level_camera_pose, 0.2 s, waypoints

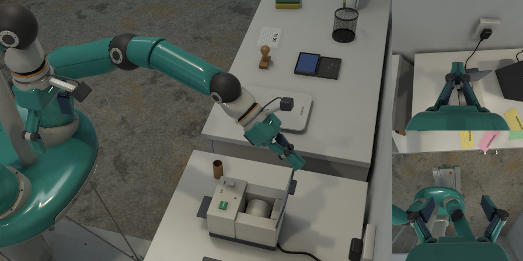R -322 654 690, 0 100 0, -32 0 -95, 96. L 157 874 774, 65 60 -46, -48 -14 -87, 0. Camera 1094, -6 70 72, 100 8 0
R419663423500600500468500405096 L539718443565560454452486413000

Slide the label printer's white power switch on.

R420663422 L539723443
